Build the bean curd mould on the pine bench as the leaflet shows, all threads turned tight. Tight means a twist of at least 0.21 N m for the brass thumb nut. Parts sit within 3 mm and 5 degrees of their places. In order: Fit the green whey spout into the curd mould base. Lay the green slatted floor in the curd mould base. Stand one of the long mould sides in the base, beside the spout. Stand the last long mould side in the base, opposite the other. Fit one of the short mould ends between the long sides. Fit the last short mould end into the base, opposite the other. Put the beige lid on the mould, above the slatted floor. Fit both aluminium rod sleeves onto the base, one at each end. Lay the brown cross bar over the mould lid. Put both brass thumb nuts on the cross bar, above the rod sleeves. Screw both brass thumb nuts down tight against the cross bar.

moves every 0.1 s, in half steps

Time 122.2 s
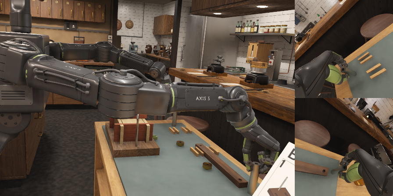C513 R583581414502600502600498501017t515529625i524562625m506560625r490540566l479539559e486529383 L540581552501600500403501474018t515471625i524438625m506438625r490460566l479461559e444517569

Rt500507498i499499499m500497498 Lt501487496i499502499m500505498r500500498l500499498
Rt501513497i499497499m500494498r500500497l500500498 Lt502486497r500500497l501500497
Ri500496499 Lt501489497i499504498l501500497
Rt501510497i500495499r500500497l501500497 Li499505498m500506498r500500497l501500497
R496488501m499494498r500500497 L496490499i499506498r500500497
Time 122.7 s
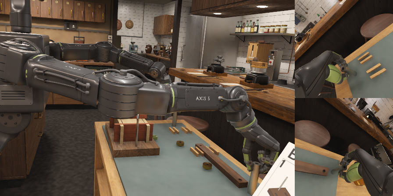C513 R583581414501600502600499501015t516531624i524563625m507560625r490540563l479539557e486529383 L540581552501600500403501474015t516467624i524436625m507439625r490460562l479461556e444517569

R496472501r500500497l501501498 L494476499l500500498
R480452511500498500500t500510497r500500497l500500498 L475458492500502500500t500489497r500500497l500500498
R454434525500494500500r500500497l500500498 L444444482500506500500l500500498
R427430542500490500500t500511497i499494498l500500498 L423434472500508500500t501488497i499507499m499506498r500499497l500499498e456454540
R409438553498486500500t501513496i498493498m500494497r500501497l500501498 L414432469500510500500t501487496i499507498m499507497e452450537
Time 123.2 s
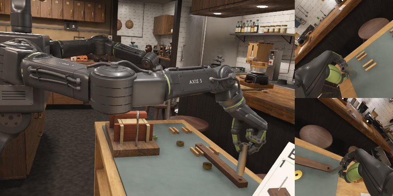C513 R572567420502600502600498506014t515532624i524562625m506559625r490540559l479540553e482525375 L529569547501600501402501479015t516467624i523437625m506439625r490459558l479460552e437510576

R402450558498484502500m500493497l500501498 L412432467500510502500l500499499
R402452560500482502500t501514496 L414434467500510502500t501486496r499499499l500499499
R404452563502482502500i499493498r499501499l500501499 L414434467500512502500
R402452562502482502500e489480482 L414432467500512502500
R400452560500482502500e494480489 L412432467500512502500r500499499l500499499
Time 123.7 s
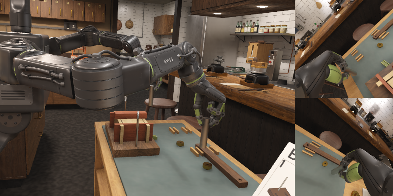C513 R546555435502600501597498522014t515532624i524562625m506559625r490541557l478541551e477521367 L506551538501600501401501489014t516467624i523437625m506439625r490458557l478459551e423500585

R400450560500480502500r500502499 L412430465498512502500
R402450562500480502500 L412432465500512502500
R404450561500482502500 L414434465500510502500
R404450561500482502500e510474516 L420446468500510502500e461474506
R402450562502480500500e513472522 L429468473500508502500
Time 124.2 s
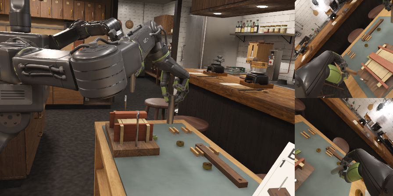C513 R520542451501600501592498539014t515532624i524562625m506559625r490543556l478541551e477515368 L484536529501600501400501499014t516467624i523437625m506439625r490458556l478458551e411493588

R400450560500482500500e518470531 L448494480
R402450560500484502500e521466535 L475512490498502500500
R413462556500486502500 L492518497
R426484548500488502500 L498510500
R445504532500492502500 Lt500487496i499507498r500499500
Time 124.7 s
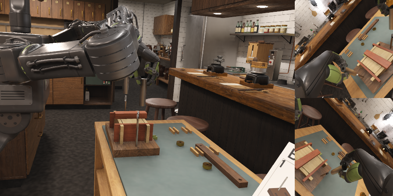C513 R497534465501600501586499550014t515532624i524562625m506559625r490543556l478541551e482508377 L479538527501600500400501500014t516467624i523437625m506439625r490458556l478458551e409493589

R472520514
R490520502500498500500
R498510500
hold
hold
hold
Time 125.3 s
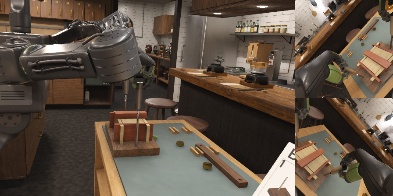C513 R495538466501600501586499551014t515532624i524562625m506559625r490543556l478541551e483509378 L479538527501600500400501500014t515467624i523437625m506439625r490457556l478458551e409493589

hold
hold
R499498496
L500498498
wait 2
Rt500513496
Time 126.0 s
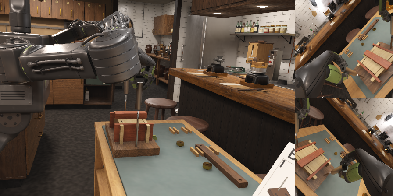C513 R495538466501600501586499551014t515532624i524562625m506559625r490543556l478541551e483509378 L479538527501600500400501500014t515467624i523437625m506439625r490457556l478458551e409493589

hold
R498500498502500498500 L496500499
R499506496507500497500 L494504499500500498500
R499510494509500497500 L494508499
R499510496 L496508499
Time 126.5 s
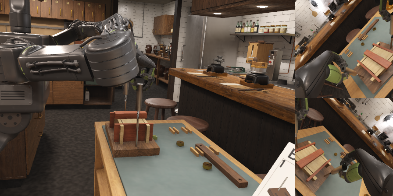C513 R495539465502600504586496551014t515532624i524562625m506559625r490543556l478541551e482511375 L479539527502600500400502500014t515467624i523437625m506439625r490457556l478458551e409493590

R498508500 L496510499
R498508500 L498510500
R496506499 L498506500
hold
R498498500
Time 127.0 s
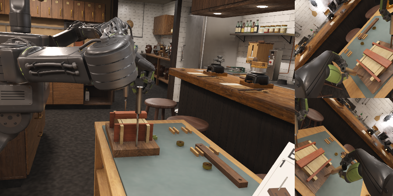C513 R495541465502600505586495551014t515532624i524562625m506559625r490543556l478541551e482512375 L479542527502600500400502500014t515467624i523437625m506439625r490457556l478458551e409495590

Lt499487496
L498498500
R498506500 L498506500
R498518500 L498520500
R496536499 L498536500
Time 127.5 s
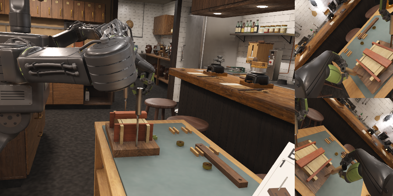C513 R495543465502600505586495551014t515532624i524562625m506559625r490543556l478541551e482513375 L479544527502600500400502500014t514467624i523437625m506439625r490457556l478458551e409495590

R496554499 L498554500
R498564500 L498564500
R498566500e497528493 L498566500e512526502
R498564498 L496564499e512524500
R498564498 L496566499
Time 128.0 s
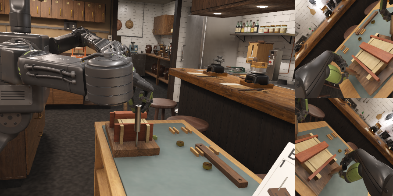C513 R495560465502600505586496551014t515532624i524562625m506559625r490543556l478541551e481521373 L479561527502600500400502500014t514467624i523437625m506439625r490457556l478458551e412502591

R496560499 L498560500
R496552499 L498552500
R498540500 L496538499
R498524500 L496526499
R496512499 L496512499
